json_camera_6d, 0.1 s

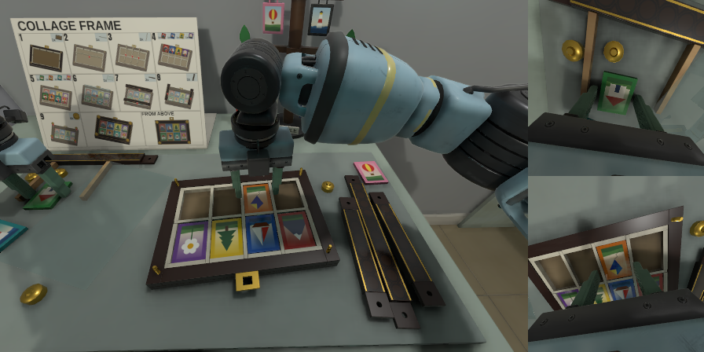R -13 25 410, 0 71 70, 99 -8 9, 60. L -468 33 457, 1 72 70, 100 -3 2, 65. Base. Camera 371, 0 -71 -70
{"right": {"position": [-0.013, 0.025, 0.410], "rotation": [-0.123, -0.699, 0.705, 0.992, -0.083, 0.091], "gripper": 0.060}, "left": {"position": [-0.468, 0.033, 0.457], "rotation": [-0.036, -0.697, 0.716, 0.999, -0.028, 0.022], "gripper": 0.065}, "base": [0.000, 0.000, 0.000]}

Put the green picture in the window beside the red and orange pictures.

{"right": {"position": [-0.013, 0.024, 0.410], "rotation": [-0.123, -0.698, 0.705, 0.992, -0.083, 0.091], "gripper": 0.060}, "left": {"position": [-0.468, 0.033, 0.456], "rotation": [-0.036, -0.697, 0.716, 0.999, -0.029, 0.023], "gripper": 0.052}, "base": [0.000, 0.000, 0.000]}
